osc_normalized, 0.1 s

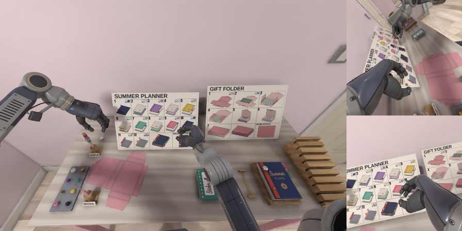R 482 -63 178, 49 62 -61, 85 -48 20, 13, tips 15 33 124, 24 61 126, 6 61 125, -10 40 66, -21 39 60. L 515 279 213, 0 -1 -100, -4 100 -1, 32, tips 15 -23 124, 24 -70 125, 7 -71 126, -10 -41 66, -21 -39 60. Base. Camera 115 -4 664, 71 -6 -71, -8 -100 0

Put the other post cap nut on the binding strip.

[0.000, 0.000, 0.000, 0.000, 0.000, 0.000, 0.72, 0.000, 0.000, 0.000, 0.000, 0.000, 0.000, 0.000, 0.000, 0.000, 0.000, 0.000, 0.000, 0.000, 0.000, 0.000, 0.000, 0.000, 0.000, 0.000, 0.000, 0.000, 0.33, 0.000, 0.000, 0.000, 0.000, 0.000, 0.000, 0.000, 0.000, 0.000, 0.000, 0.000, 0.000, 0.000, 0.000, 0.000, 0.054, 0.105, -0.001]
